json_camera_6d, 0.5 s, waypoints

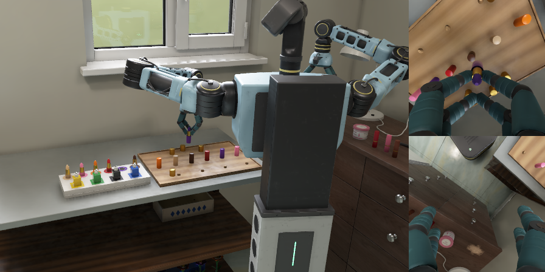R 447 -199 1732, -3 93 36, -88 -20 44, 112, tips 19 -66 131, 19 66 131, -19 66 131, -19 -66 131. L -57 -24 1786, -3 93 37, -98 -10 17, 8, tips 19 12 130, 19 -12 130, -19 -5 128, -19 5 128. Base. Camera 1552, 3 -93 -36
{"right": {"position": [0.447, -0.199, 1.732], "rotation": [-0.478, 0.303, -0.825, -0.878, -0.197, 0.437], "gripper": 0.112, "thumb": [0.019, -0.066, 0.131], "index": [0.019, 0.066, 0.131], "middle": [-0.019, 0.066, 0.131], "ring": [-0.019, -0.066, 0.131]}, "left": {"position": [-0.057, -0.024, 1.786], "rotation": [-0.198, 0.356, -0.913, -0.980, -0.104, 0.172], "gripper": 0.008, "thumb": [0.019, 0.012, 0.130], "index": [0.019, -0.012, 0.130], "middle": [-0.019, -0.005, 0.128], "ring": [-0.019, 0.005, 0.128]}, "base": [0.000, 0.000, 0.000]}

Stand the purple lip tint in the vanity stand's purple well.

{"right": {"position": [0.446, -0.200, 1.732], "rotation": [-0.478, 0.304, -0.824, -0.878, -0.196, 0.437], "gripper": 0.112, "thumb": [0.019, -0.066, 0.131], "index": [0.019, 0.066, 0.131], "middle": [-0.019, 0.066, 0.131], "ring": [-0.019, -0.066, 0.131]}, "left": {"position": [-0.221, -0.012, 1.704], "rotation": [0.422, 0.341, -0.840, -0.906, 0.124, -0.405], "gripper": 0.000, "thumb": [0.019, -0.004, 0.122], "index": [0.019, 0.013, 0.116], "middle": [-0.019, 0.014, 0.116], "ring": [-0.019, -0.014, 0.116]}, "base": [0.000, 0.000, 0.000]}
